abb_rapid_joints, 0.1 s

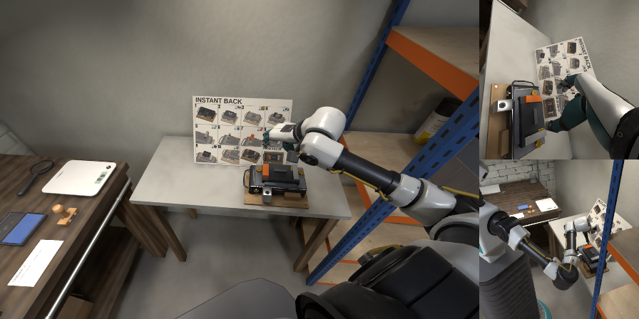R joints -5 66 128 46 -62 11, 445 -370 1073, 19 -19 -96, 91 40 10, 80, tips 15 -1 124, 24 94 125, 6 94 125, -10 40 66, -22 39 59. Torso joints 432. Base. Head -26 46. Camera 64 -41 1536, 63 -30 -72, -44 -90 0
MoveAbsJ [-4.7,66.1,128.3,45.5,-61.5,11.2], vmax, fine, tool0;
g_MoveTo 79.8;
Set_thumb [15.1,-0.6,124.5];
Set_index [23.6,94.2,125.0];
Set_middle [6.2,94.2,125.1];
Set_ring [-9.9,40.0,65.8];
Set_little [-21.5,38.8,59.5];
Set_torso [432.2];
Set_base [0.0,0.0,0.0];
Set_head [-25.8,45.7];

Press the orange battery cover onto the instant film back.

MoveAbsJ [-0.7,56.8,126.0,36.4,-68.7,14.3], vmax, fine, tool0;
g_MoveTo 79.5;
Set_thumb [15.2,-0.5,124.5];
Set_index [23.6,94.4,125.0];
Set_middle [6.2,94.3,125.1];
Set_ring [-10.0,39.9,65.1];
Set_little [-21.0,38.9,59.6];
Set_base [0.1,0.1,0.0];
